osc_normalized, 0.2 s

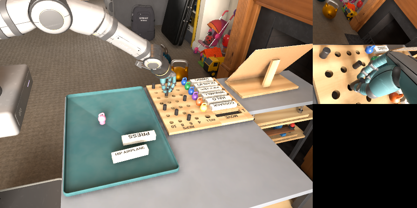R 665 95 55, 0 4 -100, 87 50 2, 6, tips 13 30 105, 18 50 106, 3 47 105. Base. Camera 383 -619 548, 26 76 -60, 96 -29 5

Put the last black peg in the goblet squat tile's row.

[0.001, -0.001, -0.025, 0.000, 0.000, 0.000, 1.00, 0.000, 0.000, 0.000, 0.000, 0.000, 0.000, 0.000, 0.000, 0.000, 0.000, 0.000, 0.000]
